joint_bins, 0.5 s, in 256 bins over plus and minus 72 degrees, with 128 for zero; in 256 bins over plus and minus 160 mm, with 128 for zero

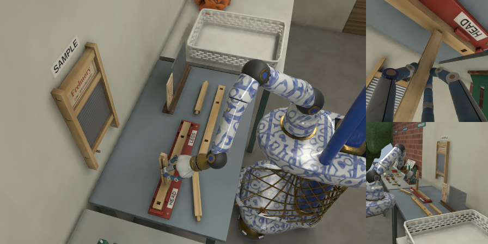R joints -23 47 39 100 -105 55 31, 555 393 146, 77 7 -64, -7 100 2, 17, tips 0 -28 149, 7 9 147, -6 8 149. Torso joints 574. Base. Camera 304 959 1291, 18 -57 -80, -96 -28 -1

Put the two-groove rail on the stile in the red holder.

127 130 127 128 126 128 131 4 128 128 128 128 128 128 128 128 128 128 128 128 128
